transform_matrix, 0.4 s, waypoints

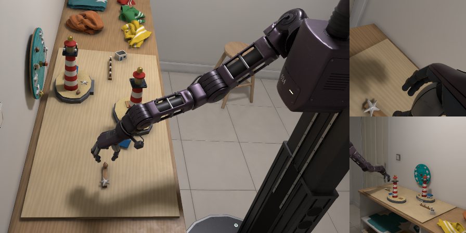R 623 -36 126, 0 -1 -100, 100 1 0, 34, tips 13 17 104, 20 63 105, 5 63 105, -8 34 56, -18 33 50. Base. Camera 669 784 1032, -22 -74 -64, -98 14 17
matrix: -0.013 1.000 -0.001 0.623 1.000 0.013 -0.008 -0.036 -0.008 -0.001 -1.000 0.126; gripper: 0.034; thumb: 0.013 0.017 0.104; index: 0.020 0.063 0.105; middle: 0.005 0.063 0.105; ring: -0.008 0.034 0.056; little: -0.018 0.033 0.050
base: 0.000 0.000 0.000

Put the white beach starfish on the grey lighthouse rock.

matrix: -0.013 1.000 -0.001 0.622 1.000 0.013 -0.007 -0.031 -0.007 -0.001 -1.000 0.059; thumb: 0.013 0.016 0.104; middle: 0.005 0.063 0.106
